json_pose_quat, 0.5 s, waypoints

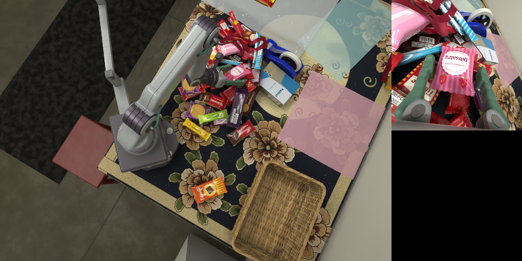R 418 175 72, 85 5 -52, 26 -91 33, 88. Camera 159 -140 1007, 4 14 -99, 96 -27 0
{"arm": {"position": [0.418, 0.175, 0.072], "rotation": [0.081, 0.850, 0.196, 0.482], "gripper": 0.088}}

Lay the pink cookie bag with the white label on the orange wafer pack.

{"arm": {"position": [0.417, 0.175, 0.065], "rotation": [0.081, 0.850, 0.197, 0.481]}}
